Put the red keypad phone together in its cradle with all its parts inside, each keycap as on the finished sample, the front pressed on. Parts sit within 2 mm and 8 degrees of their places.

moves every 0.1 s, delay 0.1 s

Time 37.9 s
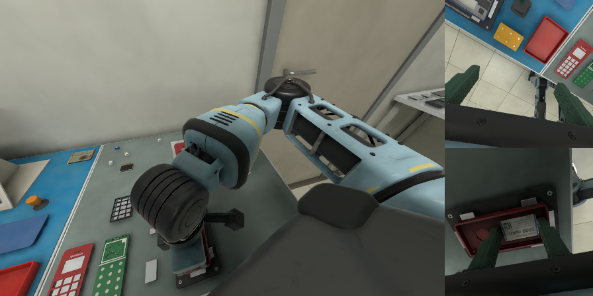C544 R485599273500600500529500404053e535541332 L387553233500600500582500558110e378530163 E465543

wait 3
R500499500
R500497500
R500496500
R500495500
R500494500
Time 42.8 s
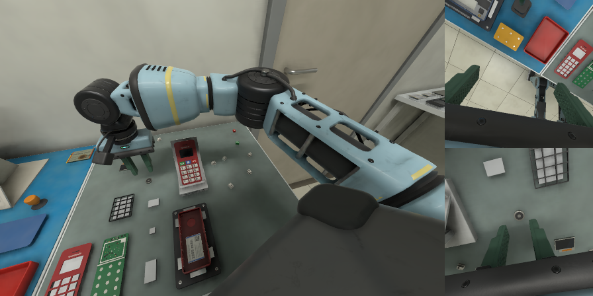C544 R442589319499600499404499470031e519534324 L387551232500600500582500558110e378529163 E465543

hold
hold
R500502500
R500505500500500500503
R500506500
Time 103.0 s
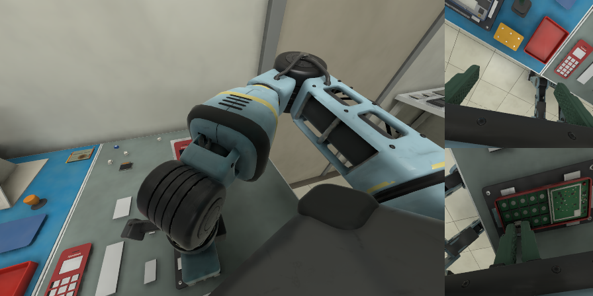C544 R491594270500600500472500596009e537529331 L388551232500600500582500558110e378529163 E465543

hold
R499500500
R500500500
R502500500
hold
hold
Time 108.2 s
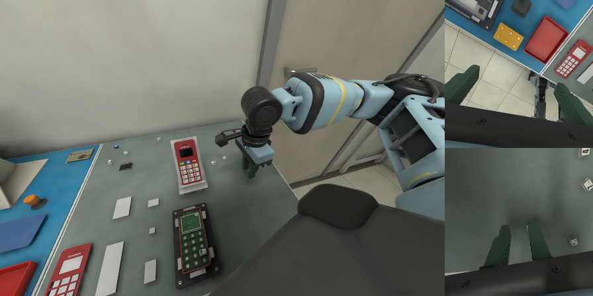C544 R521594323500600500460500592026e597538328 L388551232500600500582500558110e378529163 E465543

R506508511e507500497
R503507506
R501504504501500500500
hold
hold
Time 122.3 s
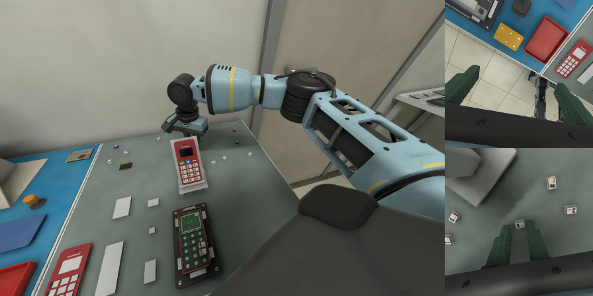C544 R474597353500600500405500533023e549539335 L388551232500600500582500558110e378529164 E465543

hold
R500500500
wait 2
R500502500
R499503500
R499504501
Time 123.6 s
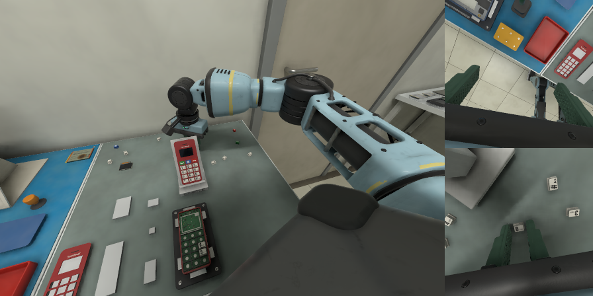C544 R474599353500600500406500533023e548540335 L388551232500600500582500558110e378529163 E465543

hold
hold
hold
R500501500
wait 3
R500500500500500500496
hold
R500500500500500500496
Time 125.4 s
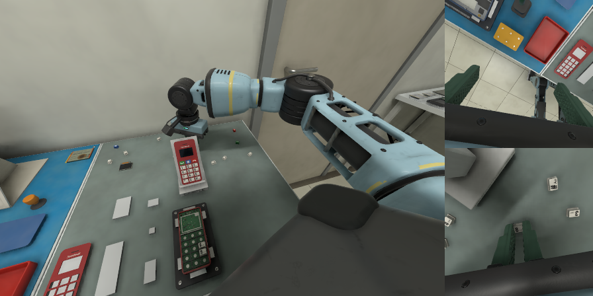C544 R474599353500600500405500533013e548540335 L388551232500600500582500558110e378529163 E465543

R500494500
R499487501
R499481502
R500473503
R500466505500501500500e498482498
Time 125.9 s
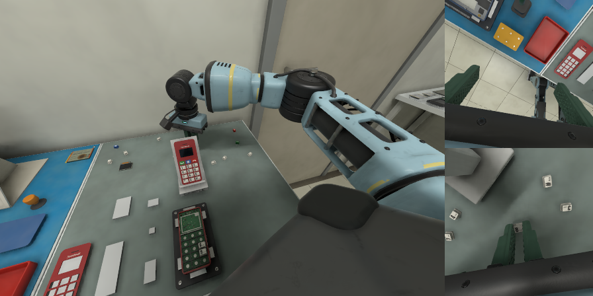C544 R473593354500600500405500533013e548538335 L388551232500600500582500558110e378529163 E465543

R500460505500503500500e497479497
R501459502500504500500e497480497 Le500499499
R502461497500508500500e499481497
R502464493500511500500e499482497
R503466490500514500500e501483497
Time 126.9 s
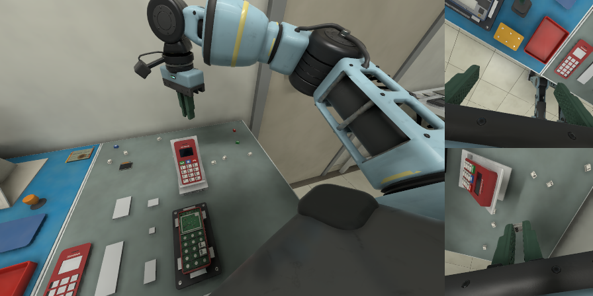C544 R476559347500600501427499568013e550520332 L388550232500600500582500558110e378529164 E465543

R504499480500518500500
R503500480500518500500
R503500479500518500500
R503500479499518500500
R504500479499518500500
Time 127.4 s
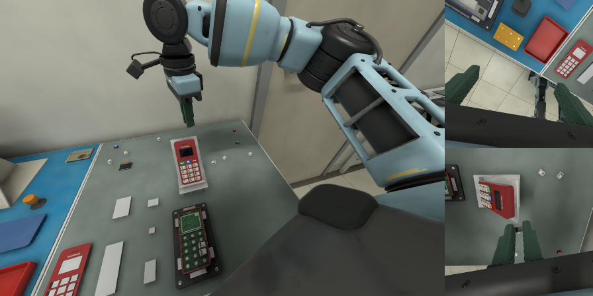C544 R478558335500600501454499589013e553519332 L388550232500600500582500557110e378529164 E465543

R504501480500518500500e505493498
R504501480500518500500
R504500479499518499500
R504501479499518500500
R504503479500518500500
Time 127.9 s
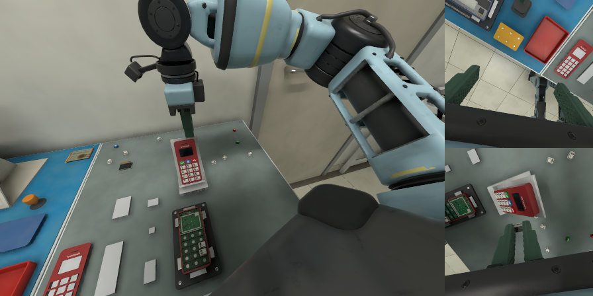C544 R480559324500600500486500599013e556516331 L388550232500600500582500558110e378529164 E465543

R504505479500518500500
R504508478500518500500
R504512479500518500500e502496499
R504514479499518500500
R503513479499518500500
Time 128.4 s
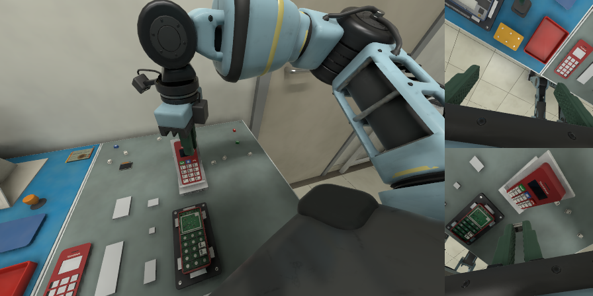C544 R482563313500600501520499598013e557514331 L388551232500600500582500558110e378529164 E465543

R503512479500518500500
R503511480500518500500
R504512479500518500500
R504512479500518500500
R504513478499518500500e495495498
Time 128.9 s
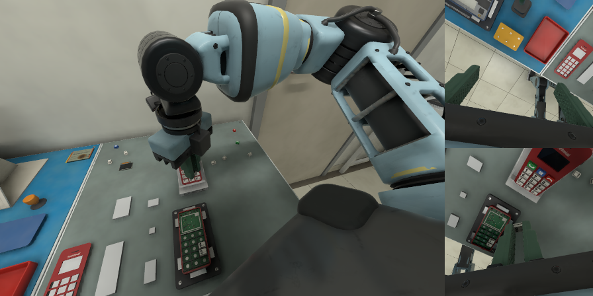C544 R484570301500600501551499586013e556514330 L388551232500600500582500558110e378529164 E465543

R504514476499518500500
R504515475500518500500
R503516474500518500500
R502517475500519500500
R501517475500518500500
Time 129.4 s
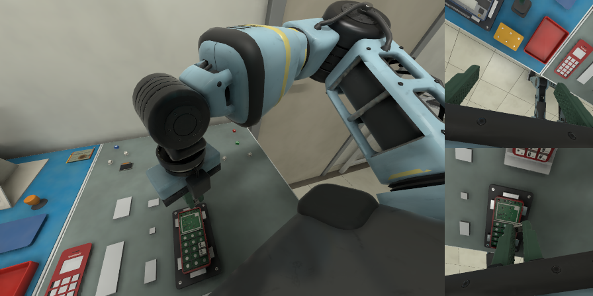C544 R486579288501600500577499564013e551512329 L387551232500600500582500558110e378530163 E465543

R501518475500518500500e483496495
R501518476499518500500e483496494
R502517477499517500500
R502515479500513500500
R501513481500510500500
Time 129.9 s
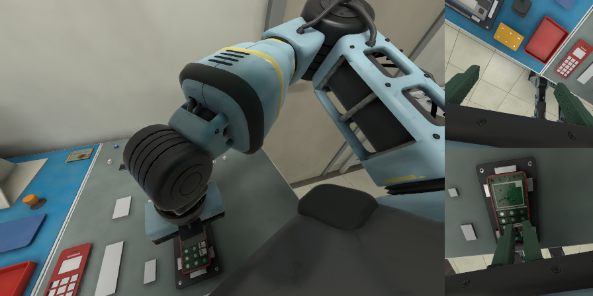C544 R487587275501600500593499536013e542510326 L388550232500600500582500557110e378529164 E465543

R501511485500507500500
R501508489
R501504494
R500502497
hold
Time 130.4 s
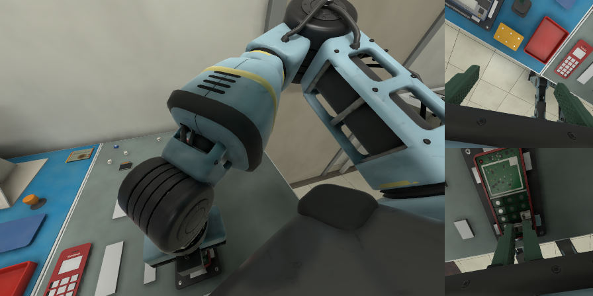C544 R488592269501600500596499528013e535511324 L388550232500600500582500558110e378529164 E465543

hold
hold
R498500500
R497501500
R498502500
R499503500
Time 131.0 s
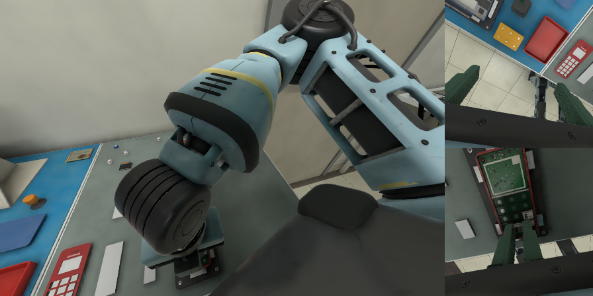C544 R487592269501600500596499529013e534511324 L388550232500600500582500558110e378529164 E465543

hold
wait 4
R500501500
hold
hold
hold
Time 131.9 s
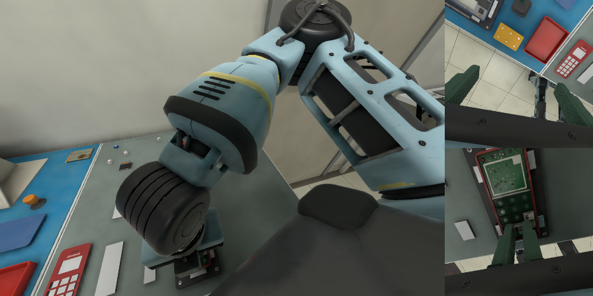C544 R487593269501600500596499529013e533512324 L388550232500600500582500558110e378529164 E465543

hold
hold
hold
R501501500
hold
hold
R499500499
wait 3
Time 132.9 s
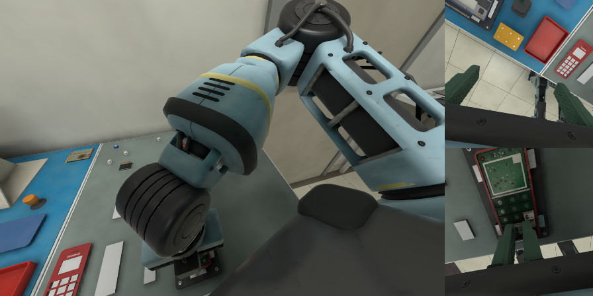C544 R487593269501600500596499529013e533512324 L388550232500600500582500558110e378529164 E465543

hold
R500500501
hold
hold
R500501500
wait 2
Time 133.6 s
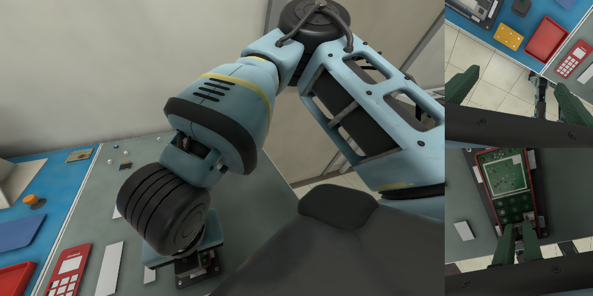C544 R487594269501600500596499529013e533512324 L388550232500600500582500558110e378529164 E465543

R500501500
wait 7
R501500499
hold
hold
hold
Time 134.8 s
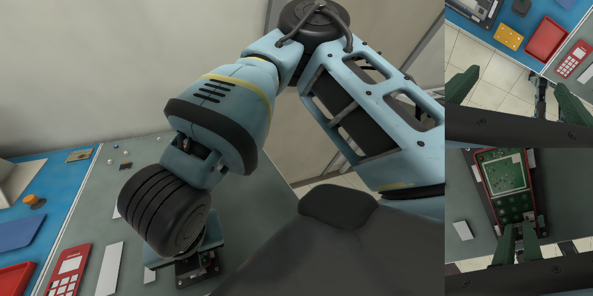C544 R487594269501600500596499529013e533512324 L388550232500600500582500558110e378529164 E465543

R500501500
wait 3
R500500501500501500514
R500500501500501500509
hold
hold
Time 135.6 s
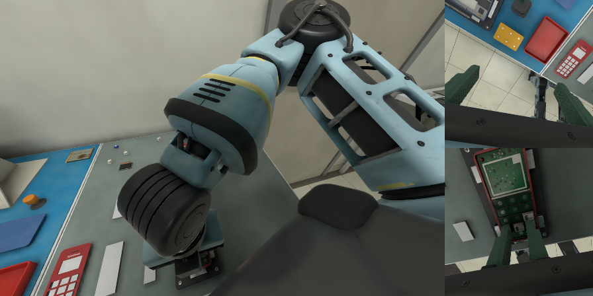C544 R487594269501600500596499528022e533512324 L388550232500600500582500558110e378529164 E465543

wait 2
R500498500
R501496500
R503494504
R507493509
R513494517
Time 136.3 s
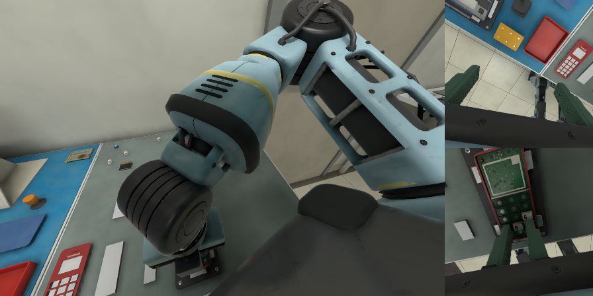C544 R487592269501600500596499528022e535511325 L388550232500600500582500558110e378529164 E465543

R518495525
R522497531
R524497534e549504509
R526498536500500500500e552505506
R526498536e551508504
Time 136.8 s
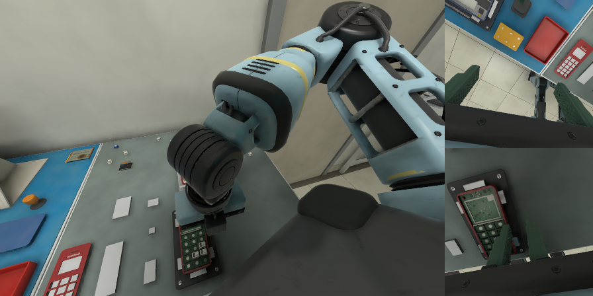C544 R497589283501600500596499528022e555513330 L388550232500600500582500557110e378529164 E465543

R526499538e551511501
R525500539
R525500538
R524500539500499500500e544523495
R522500538500497500500e537523494
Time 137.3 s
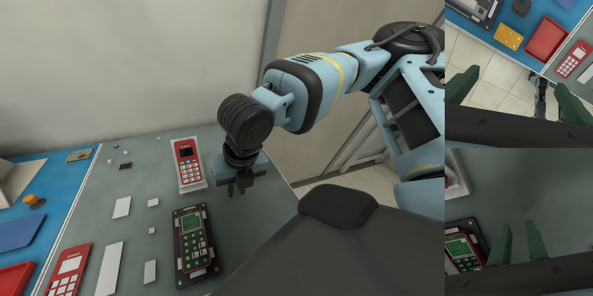C544 R511589303500600499596500528022e582519330 L388550232500600500582500557110e378529164 E465543

R519501538501495500500e529516493
R515502539501492500500
R512503541501491499500
R510503542500490499500
R510503542500489500504
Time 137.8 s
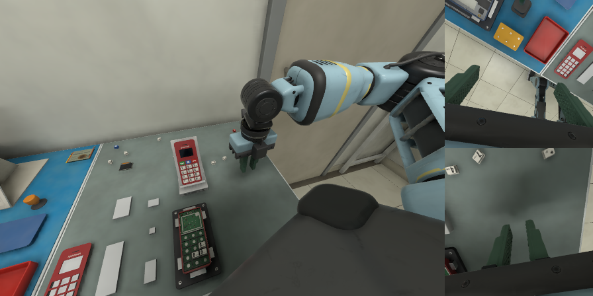C544 R520590325500600500592500538022e597529327 L388551232500600500582500558110e378530164 E465543

R510503538501490500500
R510504533501491500500
R508508527501493500497e500501500
R505510521501496500500
R502511513500498500500
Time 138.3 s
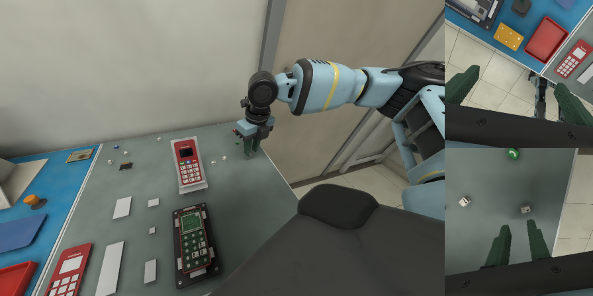C544 R526593344500600500584500554023e600532326 L387551232500600500582500558110e378530163 E465543

R501511506
R500507503
R500503502
R500501501
hold
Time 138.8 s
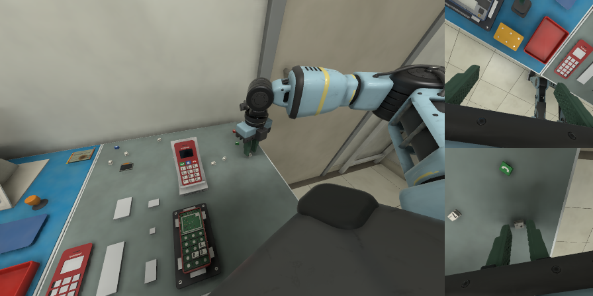C544 R526598348501600499583500555023e599534327 L387552233500600500582500558110e378530163 E465543

hold
R500501500
R501503501
R500504501
R500504501
R499504501
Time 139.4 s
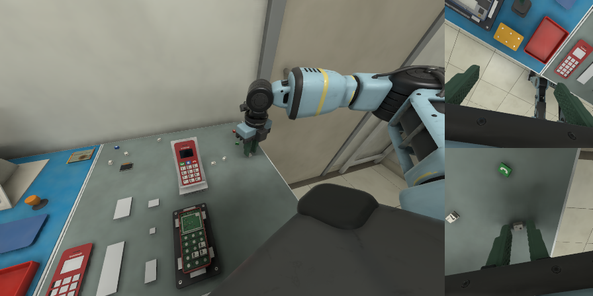C544 R526599349500600499583500555023e599534327 L387552233500600500582500558110e378530163 E465543

R499504501
R500503500
hold
R500500500
hold
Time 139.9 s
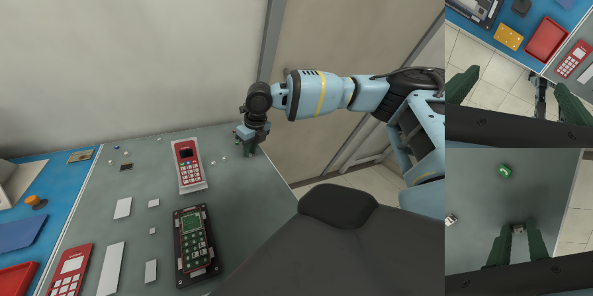C544 R526601349500600500583500555023e599535327 L387552233500600500582500558110e378530163 E465543

hold
hold
R500500500500500500496
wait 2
R500500500500500500496
hold
R500500500500500500496
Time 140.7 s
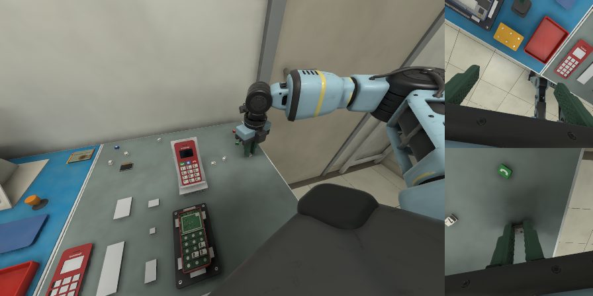C544 R526601349500600500583500555015e599535327 L387552233500600500582500558110e378530163 E465543

hold
R500500500500500500497
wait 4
R500498499
R500496499500499500500
R499494497500497500500
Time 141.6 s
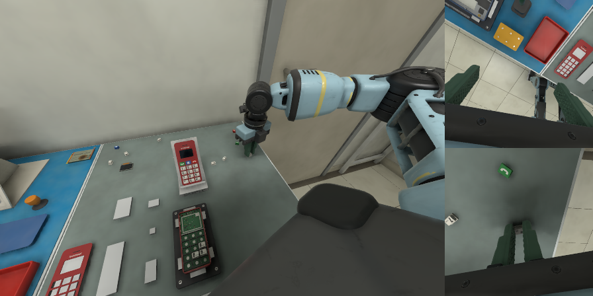C544 R526600349500600500583500555013e599534327 L387552233500600500582500558110e378530163 E465543

R499492495500494500500
R498490492500491500500
R497489490500488500500
R496489486500485500500
R495491483500482500500
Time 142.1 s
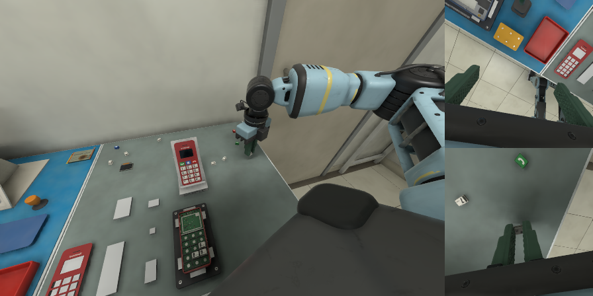C544 R525595345500600500573500568013e599533327 L387552233500600500582500558110e378530163 E465543

R494493482500481500500
R494494483500482500500e496494501
R493495482500482500500
R492497482500482500500
R490499481499482500500
